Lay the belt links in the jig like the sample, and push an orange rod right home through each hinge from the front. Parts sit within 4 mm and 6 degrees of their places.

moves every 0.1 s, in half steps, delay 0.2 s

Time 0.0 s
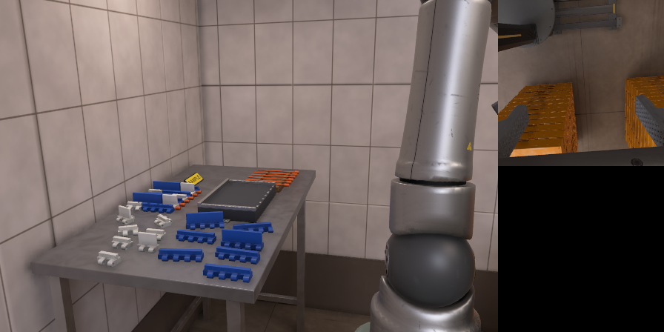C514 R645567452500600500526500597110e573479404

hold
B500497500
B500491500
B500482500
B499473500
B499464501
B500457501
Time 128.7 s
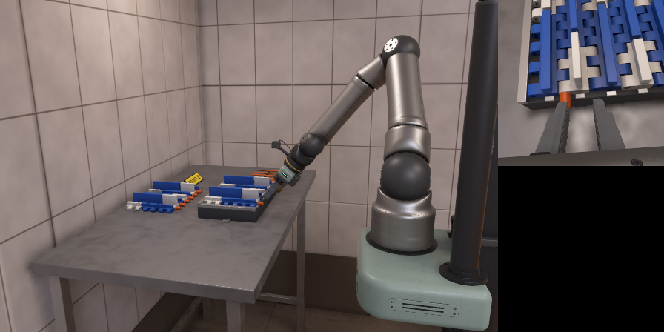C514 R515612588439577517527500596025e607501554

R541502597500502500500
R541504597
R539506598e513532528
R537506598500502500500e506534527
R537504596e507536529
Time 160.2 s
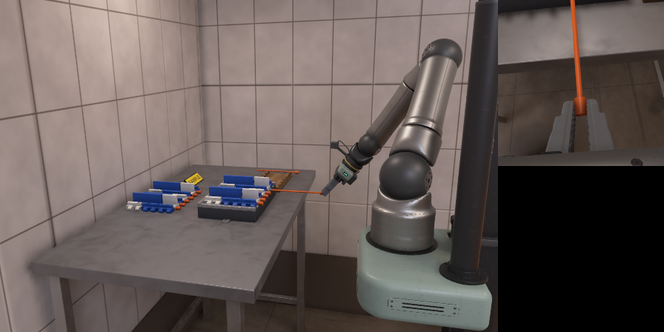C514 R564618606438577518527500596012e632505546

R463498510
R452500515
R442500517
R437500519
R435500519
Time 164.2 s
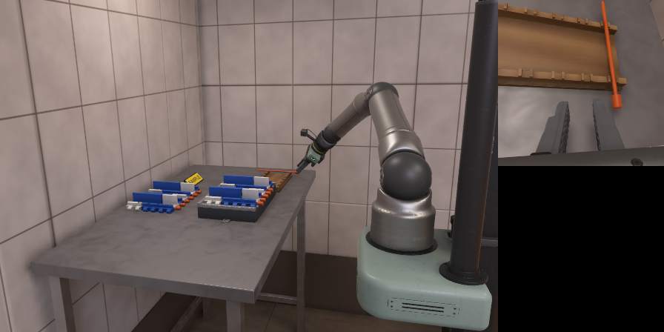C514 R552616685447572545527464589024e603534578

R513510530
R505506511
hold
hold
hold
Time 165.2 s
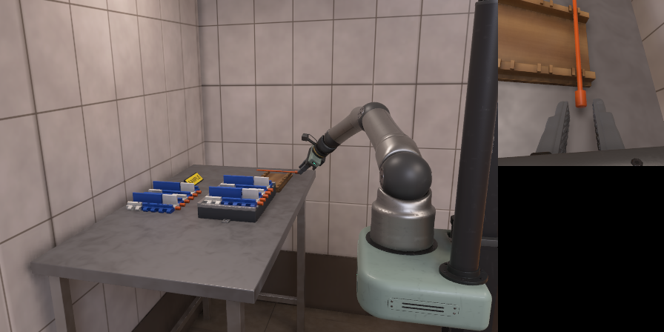C514 R553622697448570550527458587024e599550584

hold
R500500502
R500500502502500500476
hold
hold
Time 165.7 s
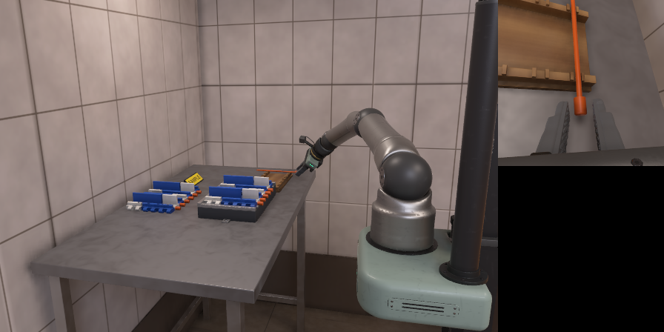C514 R552624699449570551527458586024e596554585

hold
R501498498
R511486493
R525470486499500502500
R539454464495500503500
R543448439492498502500
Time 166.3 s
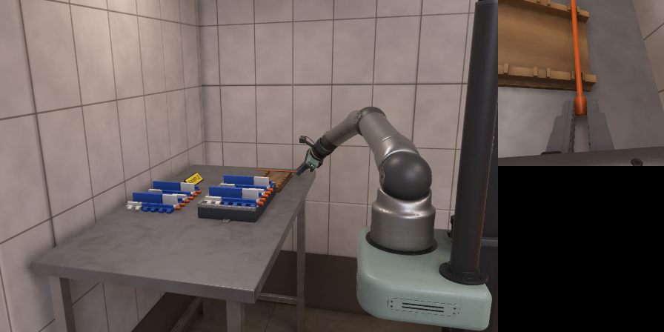C514 R553623698449569551527457586012e597552584

R538458415488498503500
R528478401484498504500e545412453
R518494393483498506500e538424452
R513502388483498506500e538436452
R511504389482498504500
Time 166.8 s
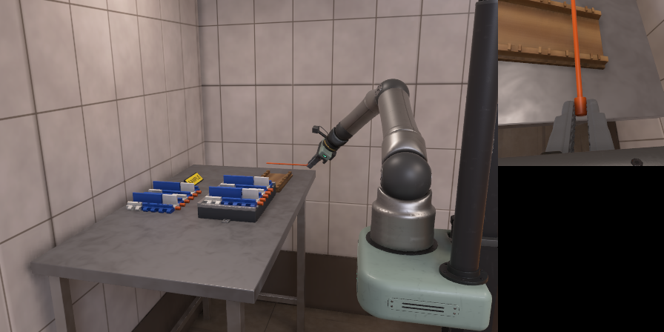C514 R563612680447572545528465589012e611529575

R509504389482498504500
R509504389483496506500
R511504389483496506500
R511504389483498506500
R510506391482498504500
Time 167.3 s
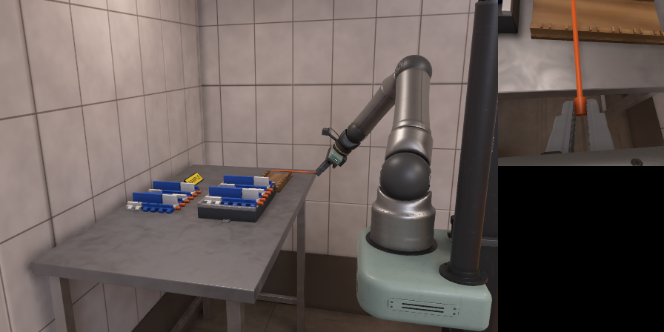C514 R566612649443575533528480594012e621514561

R507510396482498504500
R501516405483498506500
R495522433489498505500
R490526463492498502500
R491518486
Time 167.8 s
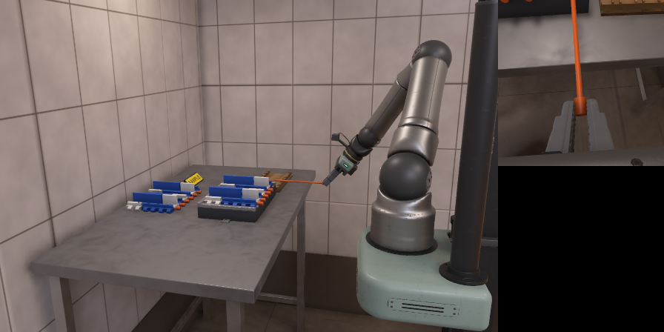C514 R568615620439577521528496596012e627505549

hold
hold
R500500500
R498500500
R492500502
R487500505500502500500
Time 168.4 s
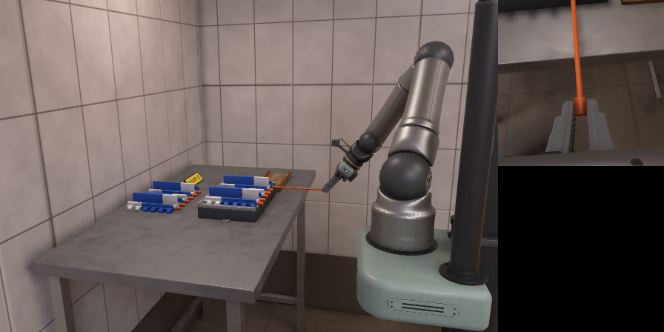C514 R567618615438577517527500596012e628506550

R481500506
R475500508
R464500512
R452500515
R444500517
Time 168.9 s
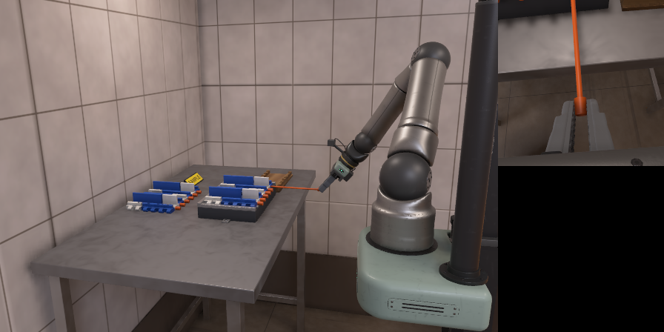C514 R563618617438577518528500596012e626506552

R439500518
R435500519
R434498517
R436498517
R437500519
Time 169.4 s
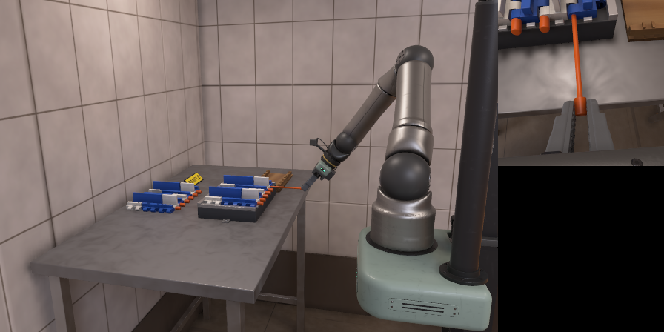C514 R547618621438577518528500596012e617508558

R435500519
R436500517
R448500514
R461498511
R473498508
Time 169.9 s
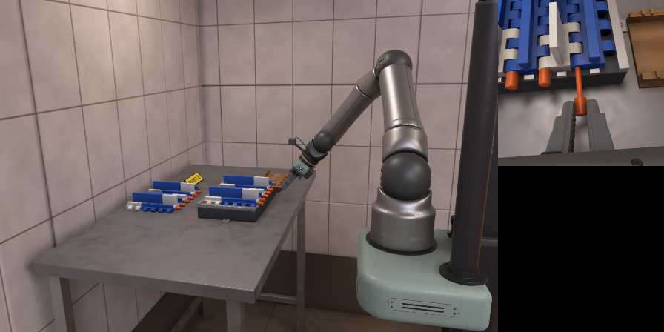C514 R530618626438577518528500596012e604511563

R481500506
R490500502
hold
hold
hold
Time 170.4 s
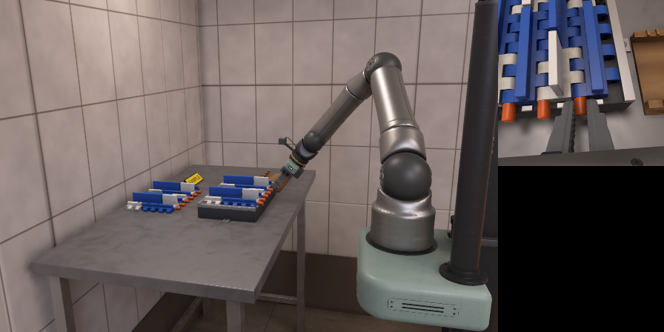C514 R522618628439577518528500596012e599512565

R500500500500500498512
hold
hold
hold
R502498500
R512484497
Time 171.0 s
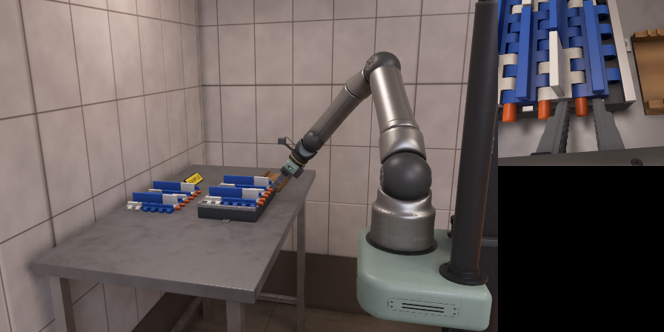C514 R522618628439577518528500596024e598512565

R523464495500500498531
R531436491498500490500
R533416490494500483540
R528402489492498475500
R525402492492500473526
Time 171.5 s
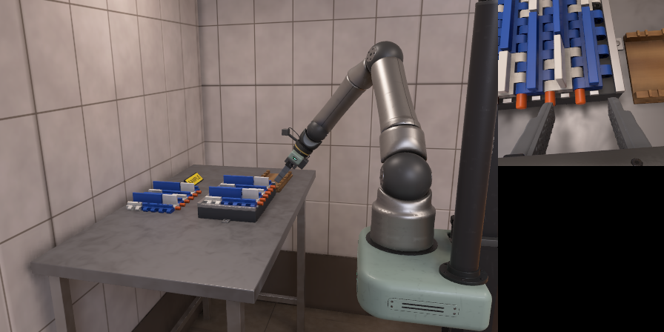C514 R527607627443580517528500596069e597505559

R517422494493500477500
R512448497494500485500
R506474501498500492500
R502492500499500496500
hold
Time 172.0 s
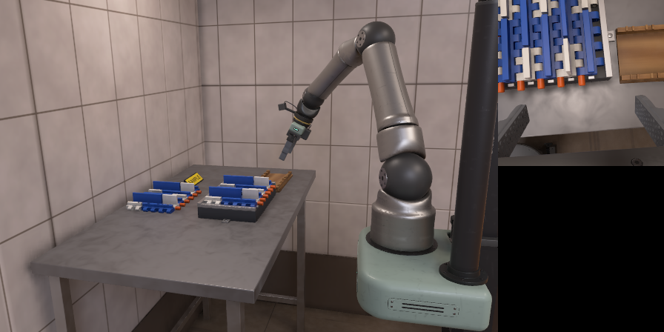C514 R532587625459590512528500596110e586493544

hold
hold
hold
hold
hold
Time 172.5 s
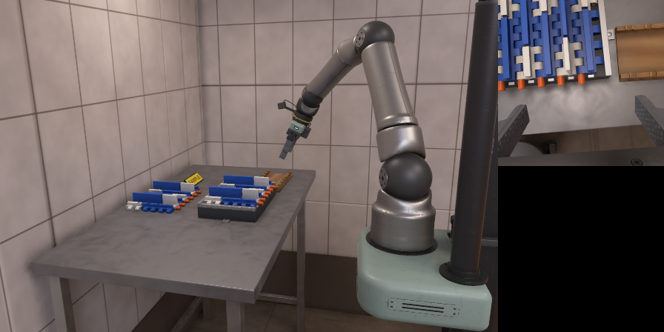C514 R532587625460591512528500596110e586492543

hold
hold
hold
hold
hold
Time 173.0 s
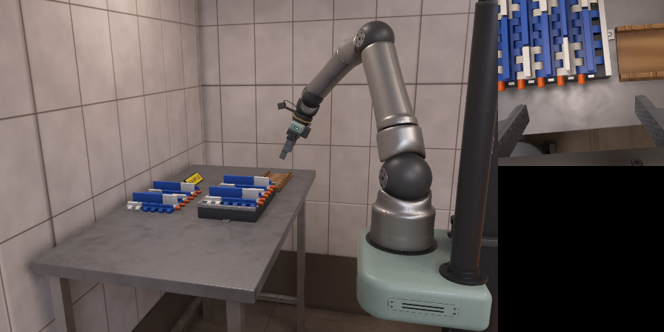C514 R532587625460591512528500596110e586492543

done
